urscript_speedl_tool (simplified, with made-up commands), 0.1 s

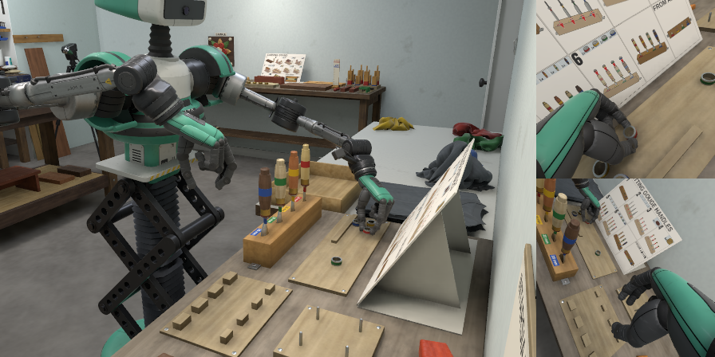R -115 270 794, 0 100 0, 99 0 14, 34, tips 15 22 125, 24 71 126, 6 71 126, -10 41 66, -21 39 59. L 256 496 1076, -23 94 -23, -68 1 73, 7, tips 15 -31 124, 15 -62 125, 7 -44 65, -10 -42 57, -22 -42 52. Base. Camera 524, 0 32 95, 100 0 0

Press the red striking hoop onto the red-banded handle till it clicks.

right: speedl(in_tool([0.000, 0.000, 0.000, 0.00, 0.00, 0.00]), a=5)
right: rq_move(165)
right: set_thumb([0.000, 0.000, 0.000])
right: set_index([0.000, 0.000, 0.000])
right: set_middle([0.000, 0.000, 0.000])
right: set_ring([0.000, 0.000, 0.000])
right: set_little([0.000, 0.000, 0.000])
left: speedl(in_tool([-0.005, -0.004, 0.015, 0.00, 0.00, 0.00]), a=5)
left: rq_move(255)
left: set_thumb([0.000, 0.000, 0.000])
left: set_index([0.000, 0.000, 0.000])
left: set_middle([0.000, 0.000, 0.000])
left: set_ring([0.000, 0.000, 0.000])
left: set_little([0.000, 0.000, 0.000])
set_base([0.000, 0.000, 0.00])
